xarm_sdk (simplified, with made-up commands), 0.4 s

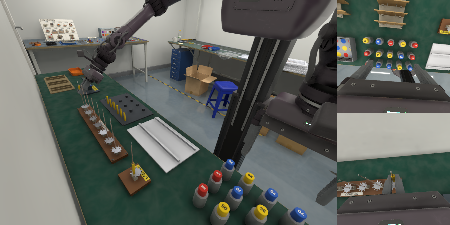R 545 -510 103, 69 0 -72, -1 -100 0, 7. L 406 238 216, 0 0 -100, 0 -100 0, 110. Base. Camera 673 229 430, -57 -61 -54, -75 65 6
right.set_servo_cartesian([544.6, -510.5, 103.1, -180.0, -43.9, -0.4])
right.set_gripper_position(57)
left.set_servo_cartesian([405.7, 238.2, 216.5, 180.0, 0.1, 0.0])
left.set_gripper_position(850)
base.move(0.0, 0.0, 0.0)

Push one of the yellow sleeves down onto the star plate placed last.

right.set_servo_cartesian([543.8, -510.3, 50.9, -180.1, -43.9, -0.3])
right.set_gripper_position(56)
left.set_servo_cartesian([405.8, 238.2, 216.4, 179.9, 0.1, 0.0])
base.move(0.0, 0.1, 0.0)
